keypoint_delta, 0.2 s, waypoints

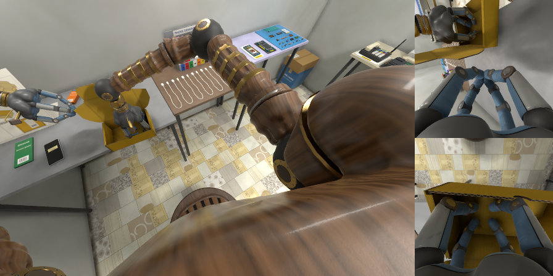R -380 659 420, 1 100 0, -97 1 25, 38, tips 0 -29 176, 30 0 176, 0 29 176, -30 -1 176. L -658 528 442, 73 65 23, -19 51 -84, 2, tips 0 12 176, 11 1 175, 0 -10 176, -10 1 175. Base. Head -26 61. Camera 1497, 0 87 49, 100 0 0

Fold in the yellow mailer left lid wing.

R503512500506500498490500502t500497502i503501501m500504502r497500501 L513530516516479512512481504t500496497i494500496m500507495r506499495 B500500501
